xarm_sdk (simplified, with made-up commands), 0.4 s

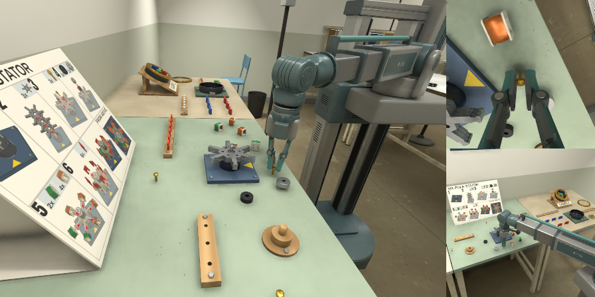R 370 -566 883, 0 0 -100, 50 87 0, 10. Camera 885 -799 1204, -87 16 -47, 14 99 7
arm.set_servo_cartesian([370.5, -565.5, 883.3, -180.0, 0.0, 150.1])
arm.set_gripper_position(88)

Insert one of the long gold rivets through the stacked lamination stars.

arm.set_servo_cartesian([363.2, -579.7, 935.4, -180.0, 0.0, 150.1])
arm.set_gripper_position(0)
